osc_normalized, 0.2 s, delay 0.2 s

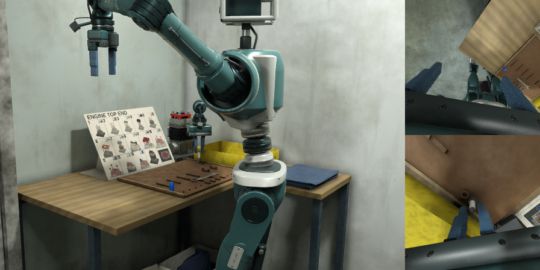R 302 -498 895, 0 -1 -100, 87 49 -1, 20. L 430 231 1283, 0 0 -100, 0 -100 0, 110. Base. Camera -165 1453 1330, 22 -96 -18, -97 -23 2

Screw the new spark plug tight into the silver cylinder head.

[-0.001, 0.000, -0.027, 0.000, 0.000, 0.000, 0.64, 0.000, 0.000, 0.000, 0.000, 0.000, 0.000, -1.00, 0.000, 0.000, 0.000]
